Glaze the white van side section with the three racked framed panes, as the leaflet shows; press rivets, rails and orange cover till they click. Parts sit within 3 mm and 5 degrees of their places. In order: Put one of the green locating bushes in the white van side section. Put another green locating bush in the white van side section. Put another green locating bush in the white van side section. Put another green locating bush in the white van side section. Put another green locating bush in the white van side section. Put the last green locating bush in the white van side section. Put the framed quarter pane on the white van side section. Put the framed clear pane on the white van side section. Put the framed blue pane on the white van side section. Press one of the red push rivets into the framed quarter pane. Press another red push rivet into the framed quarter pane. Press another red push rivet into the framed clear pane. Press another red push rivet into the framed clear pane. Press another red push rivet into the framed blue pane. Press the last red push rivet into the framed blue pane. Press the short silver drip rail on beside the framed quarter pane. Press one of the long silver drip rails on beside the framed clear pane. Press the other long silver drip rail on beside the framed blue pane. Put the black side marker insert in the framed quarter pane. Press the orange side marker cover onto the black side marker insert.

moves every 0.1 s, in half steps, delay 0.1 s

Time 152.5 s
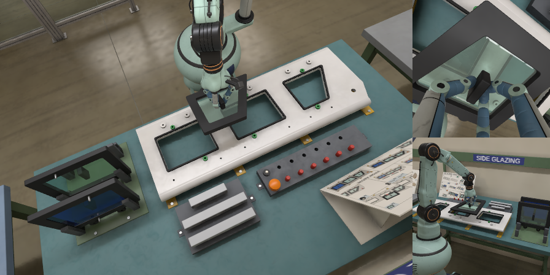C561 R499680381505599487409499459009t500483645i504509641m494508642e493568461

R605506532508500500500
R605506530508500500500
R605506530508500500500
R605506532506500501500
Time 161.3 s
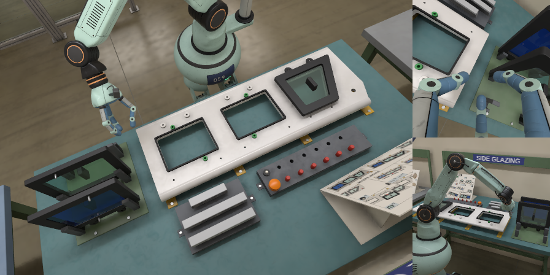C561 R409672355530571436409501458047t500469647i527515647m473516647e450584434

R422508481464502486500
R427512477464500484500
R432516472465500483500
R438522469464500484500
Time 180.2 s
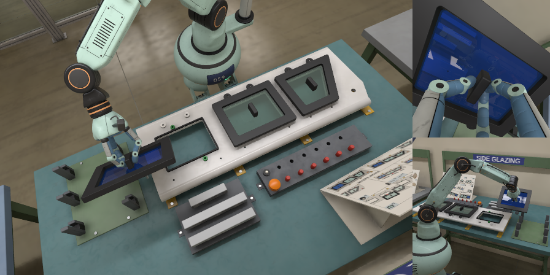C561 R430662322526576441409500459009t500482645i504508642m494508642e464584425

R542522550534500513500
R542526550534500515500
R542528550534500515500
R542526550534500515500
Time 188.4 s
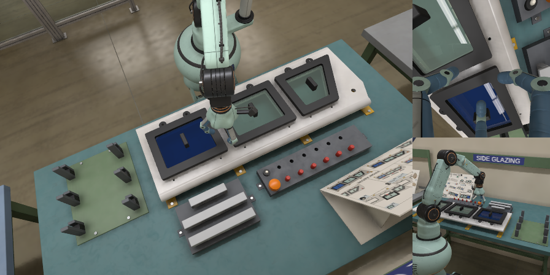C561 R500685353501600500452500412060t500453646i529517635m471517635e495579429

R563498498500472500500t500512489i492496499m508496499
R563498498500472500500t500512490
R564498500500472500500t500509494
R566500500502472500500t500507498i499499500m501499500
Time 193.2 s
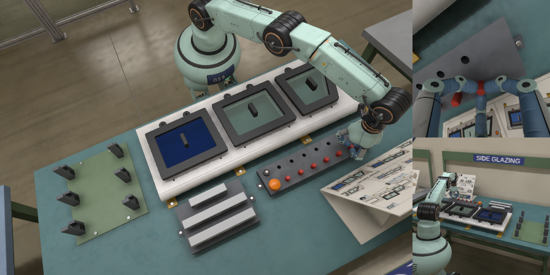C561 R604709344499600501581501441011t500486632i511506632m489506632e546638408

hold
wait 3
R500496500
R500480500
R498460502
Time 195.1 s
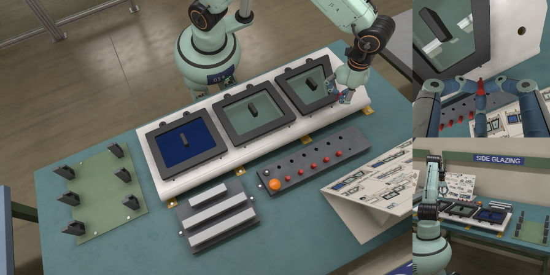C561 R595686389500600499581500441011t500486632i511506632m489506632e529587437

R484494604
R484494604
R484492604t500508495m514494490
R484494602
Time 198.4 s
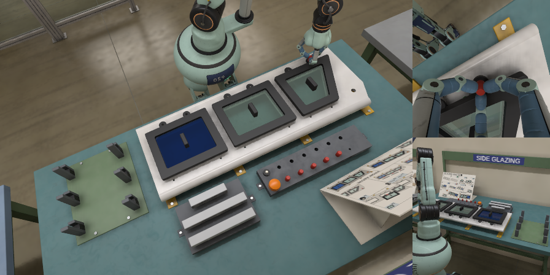C561 R586700441500600500581500441011t500486632i512506632m489506632e523577453

Rt500513491i481490484m518490484
hold
hold
R500500500
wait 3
Rt500508495i488493491m512493491
Rt500501499i497499499m502499499
Rt500498500i501501500m499501500
Rt500496500i503502500m497502500
Rt500492501i507504500m492504500
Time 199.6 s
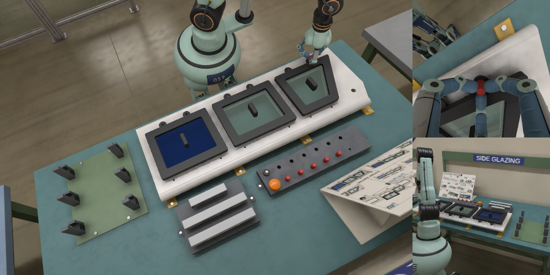C561 R585699441500600500581500441013t500484632i513507633m488507633e523577453

Rt500492500i508505499m491505500
Rt500496500i506503500m491505500
Ri502502500m494504500
R500492500
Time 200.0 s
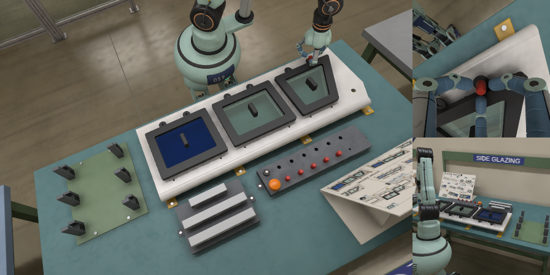C561 R585700441500600500581500441030t500477632i520511632m479512632e524577453

R500468500
R502450489m502499501
R502448463
R504460436m503498500
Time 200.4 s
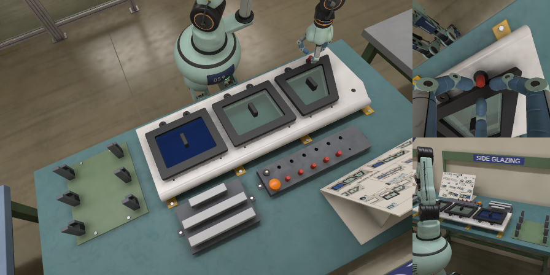C561 R586692439500600500581500441031t500477632i520512633m478513633e519575454

R507484412
R507504396
R506512392
R508512392
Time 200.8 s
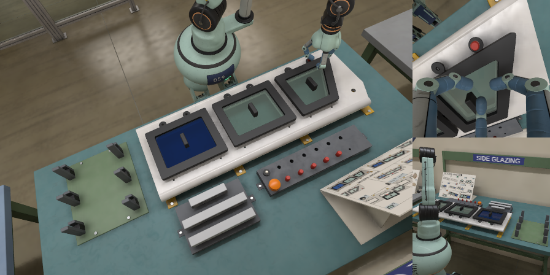C561 R587689420500600501581501441030t500477632i520512633m480511632e522578447

R509512393
R506512392
R506512392
R507512394
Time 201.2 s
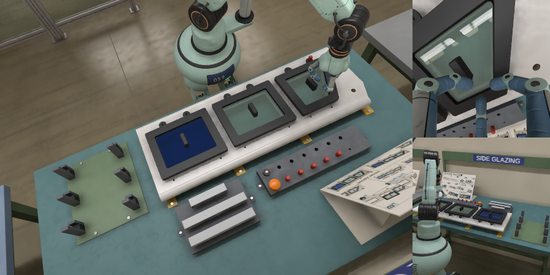C561 R589692396500600501581501441030t500478632i520512633m480511632e527586436

R508512392
R508510392
R508510392
R506512392
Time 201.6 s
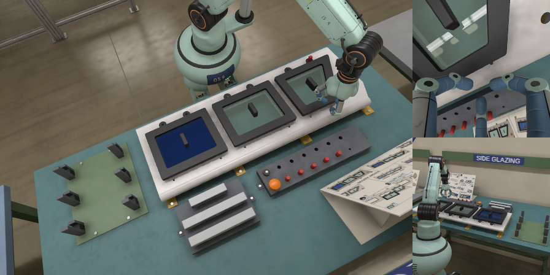C561 R590694373499600501581501441030t500478632i520512633m480511632e533597424

R507512394
R507514394
R508518398
R507528412
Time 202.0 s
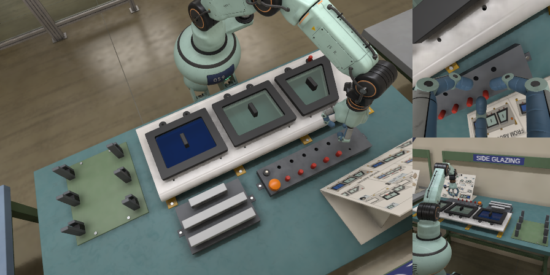C561 R592697350500600501581501441030t500478632i520512633m480511632e537616411

R504544446
R504552472
R502546489
R500536498
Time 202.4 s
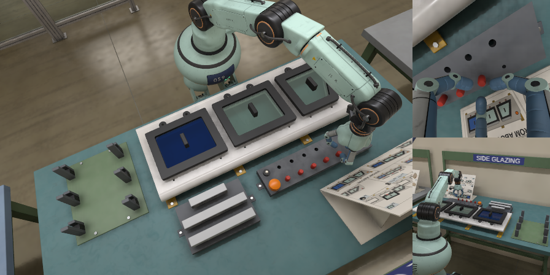C561 R593706339500600501581501441030t500478632i520512633m480511632e539629406

R500518500
hold
hold
Rt500503500i497498500m503498500
Rt500504500i496497500m504498500
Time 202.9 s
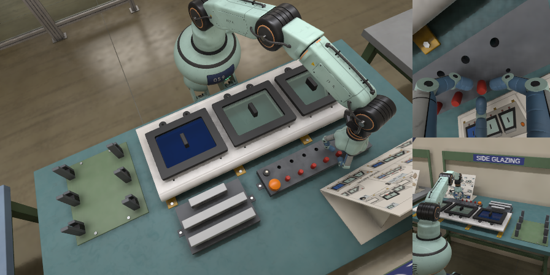C561 R592709339500600500581500441029t500478632i520512633m480511632e539629406

Rt500504500i496497500m504498500
Rt500504500i496497500m504498500
Rt500503500i496497500m504498500
Rt500503500i496498500m504498500
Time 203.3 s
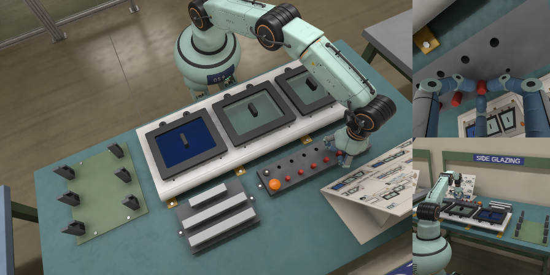C561 R593709339500600500581500441019t500483632i515508633m485509632e539629406

Rt500504500i495498500m504497500
Rt500504500i495498500m504497500
Rt500500499i498499499m502499499
R500502500t500503497i493496494m507496495
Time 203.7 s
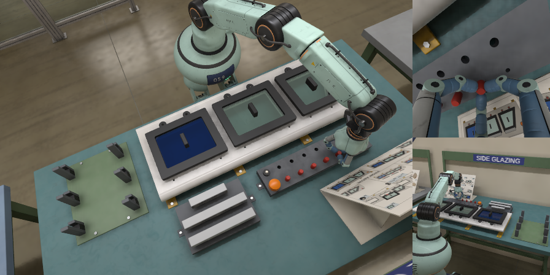C561 R593709339500600500581500441012t500486633i512507634m488507634e539629406

Rt500507494i489493489m511494490
Rt500509494i487493489m513493489
Ri488493491m512494491
hold
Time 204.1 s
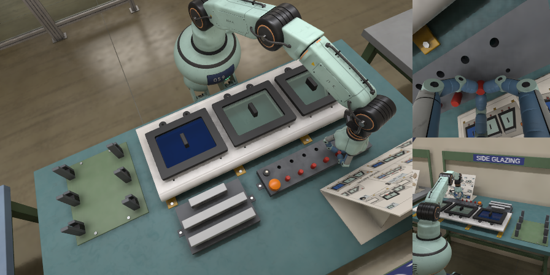C561 R593709339500600500581500441011t500486631i511506632m489506632e539629406

hold
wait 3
R500498500
R500484500
R500466500
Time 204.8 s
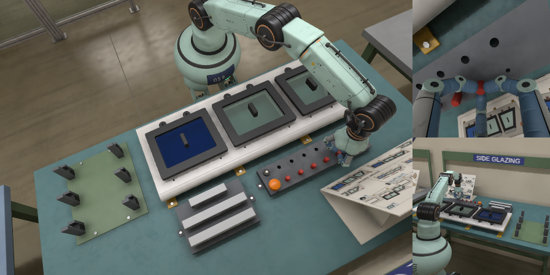C561 R593708339500600500581500441011t500486631i511506632m489506632e539629406

R497448507
R492436518
R486430536
R477428554
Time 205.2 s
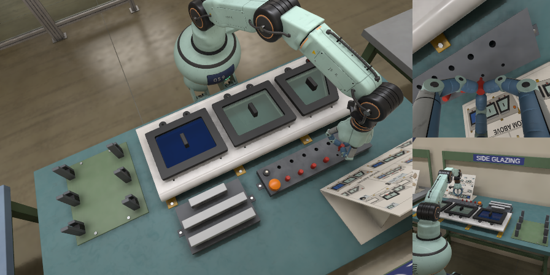C561 R591695343500600500581500441011t500486631i511506632m489506632e537618410

R473446574
R471468589
R469484597
R469492599
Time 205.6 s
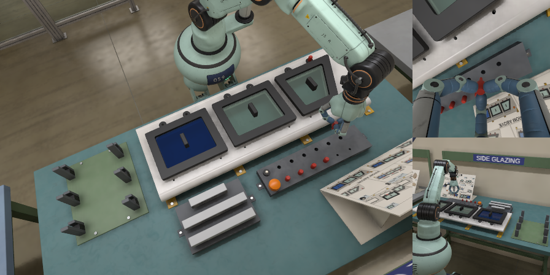C561 R585687361500600499581500441011t500486631i511506632m489506632e529596422

R471494599
R469494599
R469494597
R470494597
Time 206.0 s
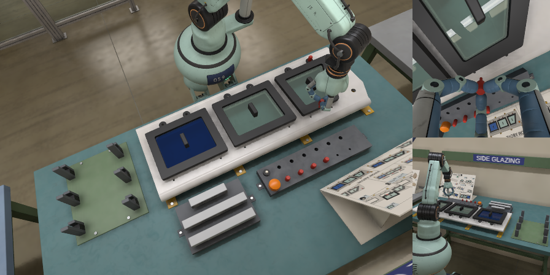C561 R578686383500600499581500441011t500486631i511506632m489506632e521583435

R471492599
R470492597
R469494599
R469494599
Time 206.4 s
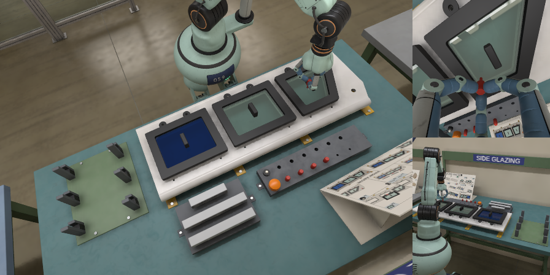C561 R571684404500600499581500441011t500486631i511506632m489506632e512575447

R470496597
R472500592
R475516581
R478532566
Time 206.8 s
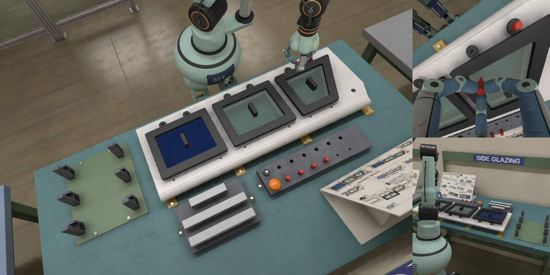C561 R565685424500600499581499441011t500486631i511506632m489506632e503570456

R485540542
R489538525
R495524513
hold
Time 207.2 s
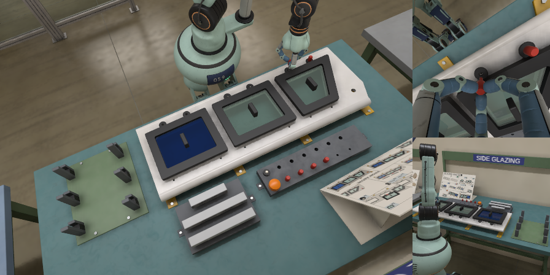C561 R562693431500600500581500441011t500486631i511506632m489506632e504570456

R500502500
hold
hold
hold
Rt500511493i484491487m515491488
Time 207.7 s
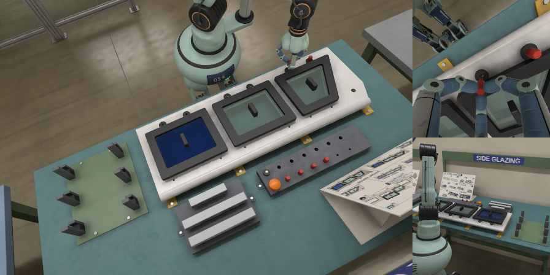C561 R562693431500600500581500441011t500486631i511506632m489506632e505570456

R502506500t500512492i482491485m517490486
R502510500i482490485
R502512500
R500510500
R498510500
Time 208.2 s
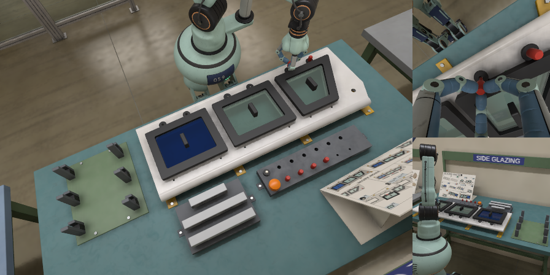C561 R563695431500600500581500441011t500486631i511506632m489506632e506571455

R500512500
R500508500
hold
hold
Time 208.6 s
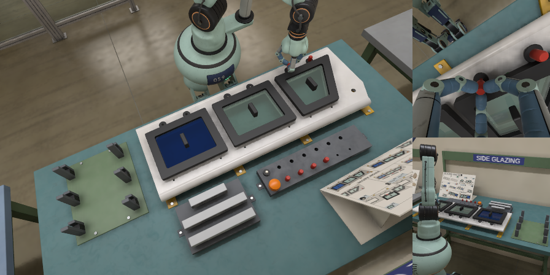C561 R563697431500600500581500441011t500486631i511506632m489506632e507571454

R500512500
R500524500
R500528500
R500524500
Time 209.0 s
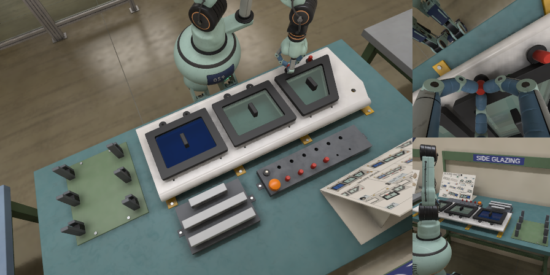C561 R563700431500600500581500441011t500486631i511506632m489506631e510572453

hold
R500518500
R500506500
R498496500
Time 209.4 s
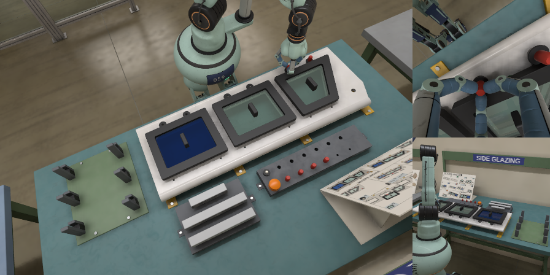C561 R563700431500600500581500441011t500486631i511506631m489506631e510572453

R498496500
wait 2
Rt500506496i490494493m509494493
Rt500499500i499500500m501500500
R500498500t500498500i502501500m498501500
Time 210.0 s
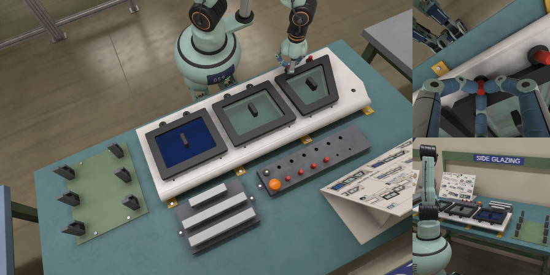C561 R563699431500600500581500441011t500486631i511506632m489507632e509572453

Rt500496500i504502500m496502500
Rt500492501i507504500m493504500
Ri507504500m493504500
Rt500496501i505503500
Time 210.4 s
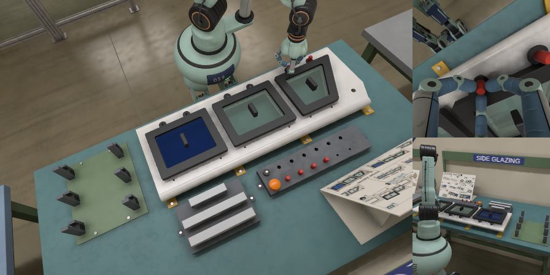C561 R563699431500600500581500441023t500480632i517509633m484509632e509572453

Ri502502500m498501500
hold
hold
R500488500
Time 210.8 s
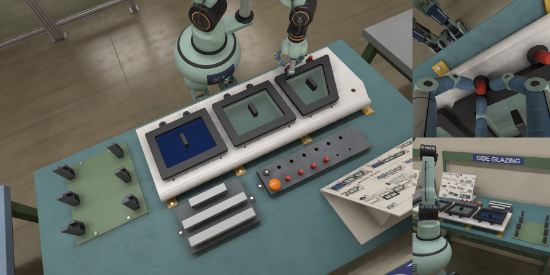C561 R563699431500600500581500441030t500477633i520511633m480511632e509572453

R500466500
R503450485
R506448462
R514464433
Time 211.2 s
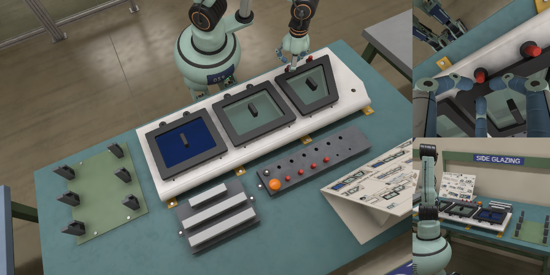C561 R563690427500600500581500441030t500477633i520511633m480511632e504570455

R517490412
R521508401
R520512397
R518512398
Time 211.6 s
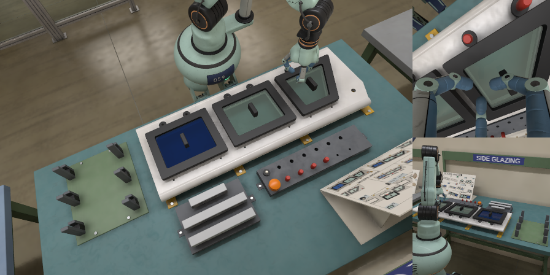C561 R567690407500600501581501441030t500477633i520512633m480511632e512574447

R520510395
R520512397
R520512395
R520512395
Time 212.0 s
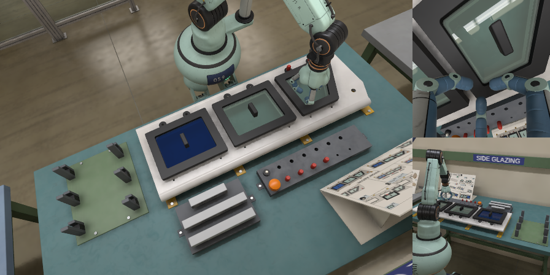C561 R572692384500600501581501441029t500477633i520512633m480511632e519583435

R520512397
R520512397
R520510397
R520510397
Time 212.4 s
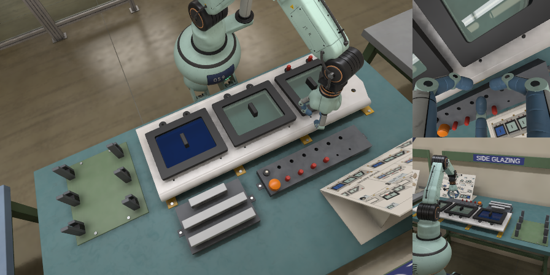C561 R576694362500600501581501441029t500477633i520512633m480511632e526595422

R520512397
R519516401
R518522406
R516532427
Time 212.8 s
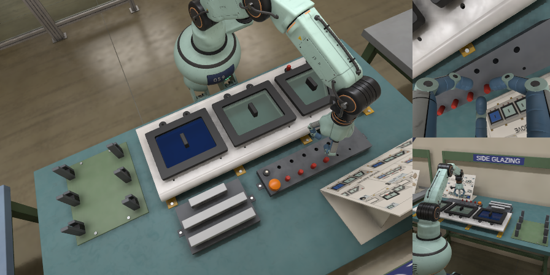C561 R580698341499600501581501441029t500477633i520512633m480511632e531614409

R510546455
R506550480
R503546493
R500532498
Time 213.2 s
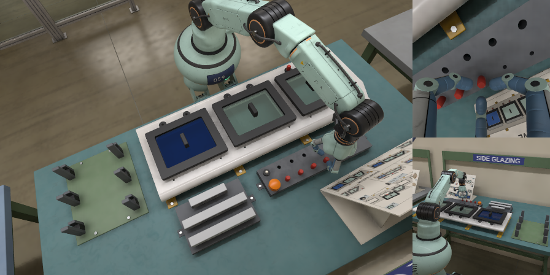C561 R581707334500600501581501441029t500477633i520512633m480511632e533625404

R500514500
hold
hold
hold
Rt500506500i496497500m504498501
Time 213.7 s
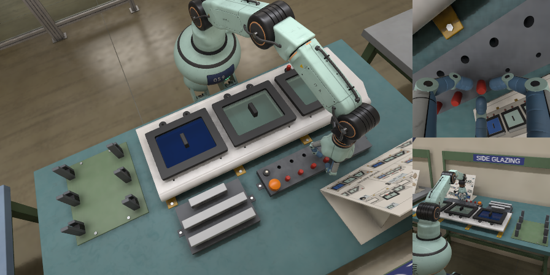C561 R581709334500600500581500441029t500477633i520512633m480511632e533625403

hold
Rt500505500i496497500m504498500
Rt500504500i495498500m505497500
Rt500503500i495498500m505497500
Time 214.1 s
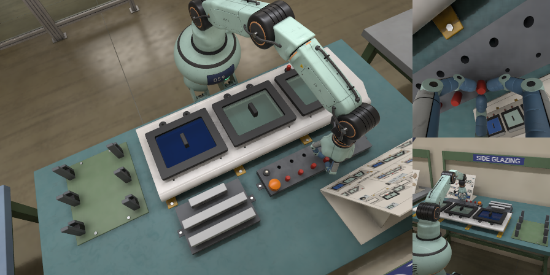C561 R581709334500600500581500441018t500484633i515508633m485509633e534625403

Rt500504500i495498500
Rt500504500i496497500m505497500
Rt500501499i497498498m503498498
R500502500t500504496i492495494m508495494
Rt500508493i488493489m513493489
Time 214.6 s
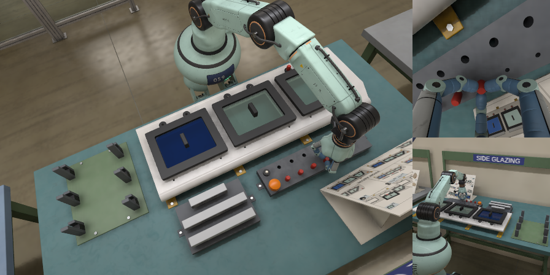C561 R581709334500600500581500441012t500486633i512507633m488507633e534625403

Rt500509493i487493489m513493489
Ri488493490
Ri488493491
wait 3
R500490500
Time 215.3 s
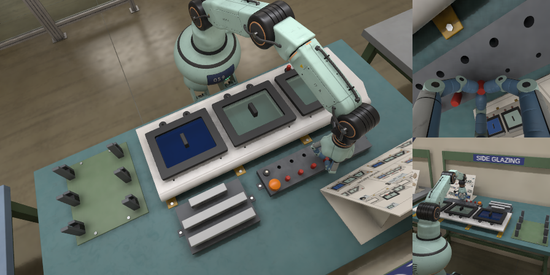C561 R581709334500600500581500441011t500487632i512506632m489506632e534625403

R500470500
R497450505
R493436516
R485432532
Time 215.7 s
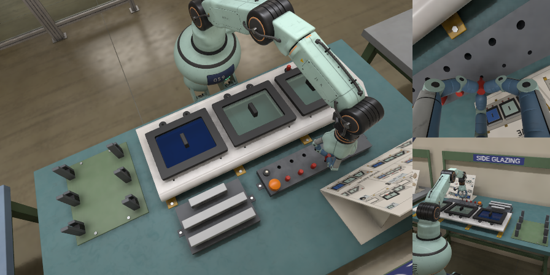C561 R581700336500600500581500441011t500487632i512506632m489506632e532619406

R472428547
R459440563
R447464573
R438482581
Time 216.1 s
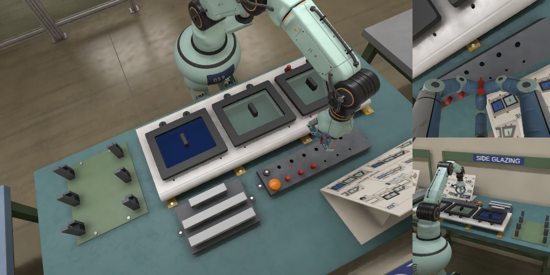C561 R572688348500600500581500441011t500487632i512506632m489506632e525599417

R434490582
R434494582
R434494582
R436494580
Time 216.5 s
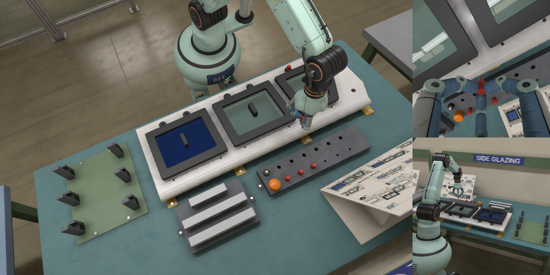C561 R558686366500600499581499441011t500487632i512506632m489506632e514583430

R436494580
R434494582
R436492582
R436492580
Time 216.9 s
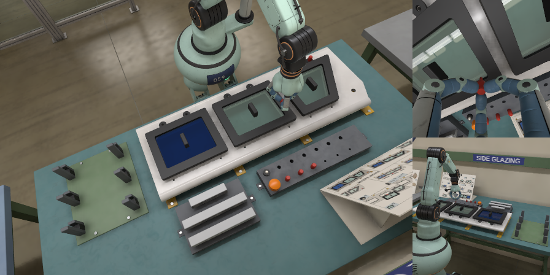C561 R544685384500600499581499441011t500487632i512506632m489506632e504573445

R434494580
R434496582
R436498582
R444510572
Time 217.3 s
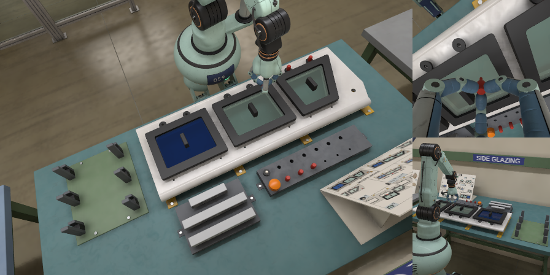C561 R530684402500600500581499441011t500487632i512506632m489506632e494568460

R458526559
R471538545
R484540530
R491530516
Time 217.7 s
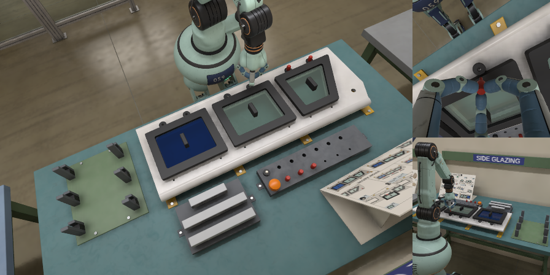C561 R523691412500600500581500441011t500487632i512506632m489506632e491567465

R497514507
hold
R500500500
hold
R500502498t500511492i483491486m517491486
